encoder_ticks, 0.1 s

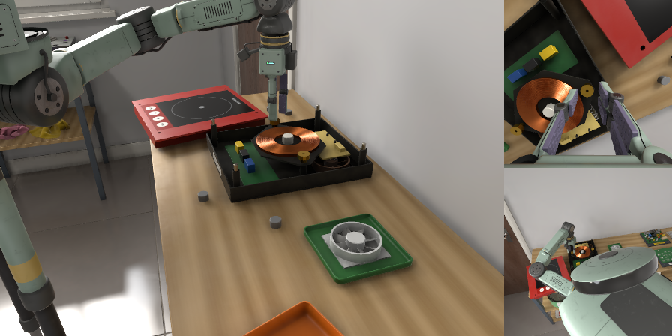R joints -27 96 76 100 82 102 167, 687 -201 88, 0 0 -100, 88 47 0, 35. Torso joints 607. Base. Camera 15 -794 441, 61 62 -50, 70 -72 -3
1746,3140,2916,3183,2978,3212,3948,35,607,0,0,2048

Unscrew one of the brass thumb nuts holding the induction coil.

1742,3134,2920,3189,2983,3206,3945,35,607,0,0,2048
